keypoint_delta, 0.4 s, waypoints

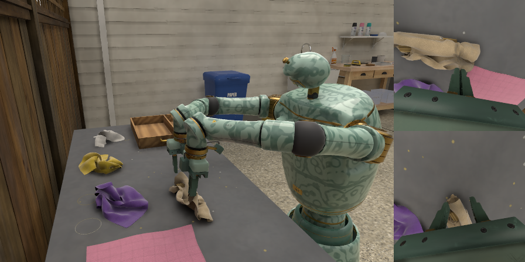R -55 495 967, 0 100 -1, 95 0 32, 47. L -15 467 757, -9 100 -3, 32 0 -95, 2. Base. Camera 563, 0 33 94, 100 0 0

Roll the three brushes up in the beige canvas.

R500500500 L542478512483498489480498498 B500500500
